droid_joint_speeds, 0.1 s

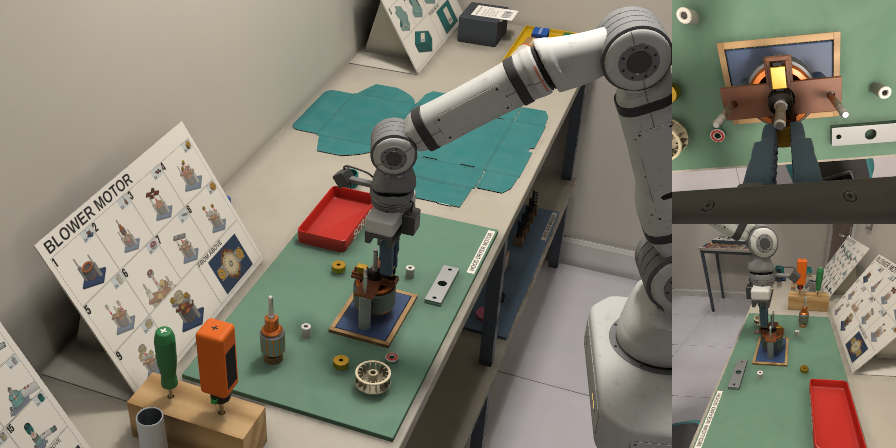R joints -6 14 108 0 57 20, 525 45 123, 1 0 -100, -25 -97 0, 11. Torso joints 344. Camera 421 1345 1067, 12 -82 -55, -99 -14 0

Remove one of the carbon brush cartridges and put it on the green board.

[0.00, -0.02, -0.04, 0.00, 0.06, 0.00, 1.00, 0.000]
